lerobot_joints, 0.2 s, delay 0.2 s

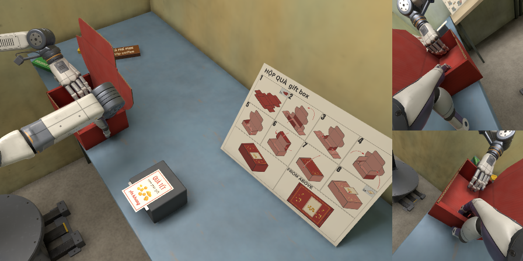R joints 52 20 -45 51 76 -84 -86, 609 -167 827, 2 -9 -100, -18 98 -9, 11, tips 14 34 123, 20 60 124, 4 60 125, -13 60 121, -28 60 109. L joints 30 20 -34 80 61 -67 -51, 555 75 808, 5 -6 -100, -28 96 -7, 96, tips 15 37 107, 21 -130 107, 4 -130 108, -13 -131 105, -31 -127 81. Torso joints 748. Camera 572 -894 1604, 30 58 -76, 89 -46 -1
{"right_j1.pos": 51.6, "right_j2.pos": 20.2, "right_j3.pos": -44.6, "right_j4.pos": 51.2, "right_j5.pos": 76.5, "right_j6.pos": -84.1, "right_j7.pos": -85.7, "right_grip.pos": 12, "right_thumb_x.pos": 14.3, "right_thumb_y.pos": 33.7, "right_thumb_z.pos": 123.4, "right_index_x.pos": 20.3, "right_index_y.pos": 60.1, "right_index_z.pos": 124.3, "right_middle_x.pos": 3.6, "right_middle_y.pos": 59.6, "right_middle_z.pos": 124.5, "right_ring_x.pos": -12.7, "right_ring_y.pos": 59.8, "right_ring_z.pos": 121.1, "right_little_x.pos": -27.5, "right_little_y.pos": 60.4, "right_little_z.pos": 109.0, "left_j1.pos": 29.8, "left_j2.pos": 19.9, "left_j3.pos": -33.8, "left_j4.pos": 80.4, "left_j5.pos": 61.5, "left_j6.pos": -67.4, "left_j7.pos": -51.2, "left_grip.pos": 100, "left_thumb_x.pos": 14.7, "left_thumb_y.pos": 36.6, "left_thumb_z.pos": 106.6, "left_index_x.pos": 21.2, "left_index_y.pos": -129.8, "left_index_z.pos": 106.7, "left_middle_x.pos": 3.6, "left_middle_y.pos": -130.4, "left_middle_z.pos": 108.0, "left_ring_x.pos": -12.8, "left_ring_y.pos": -130.6, "left_ring_z.pos": 104.7, "left_little_x.pos": -31.4, "left_little_y.pos": -126.8, "left_little_z.pos": 80.7, "t1.pos": 748.0}

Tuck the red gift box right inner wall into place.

{"right_j1.pos": 52.2, "right_j2.pos": 19.4, "right_j3.pos": -44.8, "right_j4.pos": 49.5, "right_j5.pos": 76.5, "right_j6.pos": -84.2, "right_j7.pos": -86.2, "right_grip.pos": 9, "right_thumb_x.pos": 15.5, "right_thumb_y.pos": 38.9, "right_thumb_z.pos": 121.7, "right_index_x.pos": 21.0, "right_index_y.pos": 61.8, "right_index_z.pos": 124.3, "right_middle_x.pos": 3.9, "right_middle_y.pos": 58.5, "right_middle_z.pos": 124.6, "right_ring_x.pos": -12.8, "right_ring_y.pos": 58.7, "right_ring_z.pos": 121.5, "right_little_x.pos": -27.6, "right_little_y.pos": 60.4, "right_little_z.pos": 109.0, "left_j1.pos": 29.9, "left_j2.pos": 19.4, "left_j3.pos": -34.0, "left_j4.pos": 77.3, "left_j5.pos": 62.0, "left_j6.pos": -67.5, "left_j7.pos": -52.3, "left_grip.pos": 100, "left_thumb_x.pos": 14.7, "left_thumb_y.pos": 36.8, "left_thumb_z.pos": 106.4, "left_index_x.pos": 21.1, "left_index_y.pos": -129.1, "left_index_z.pos": 107.2, "left_middle_x.pos": 3.7, "left_middle_y.pos": -130.2, "left_middle_z.pos": 108.0, "left_ring_x.pos": -12.7, "left_ring_y.pos": -130.6, "left_ring_z.pos": 104.6, "left_little_x.pos": -32.2, "left_little_y.pos": -128.3, "left_little_z.pos": 77.6, "t1.pos": 747.1}
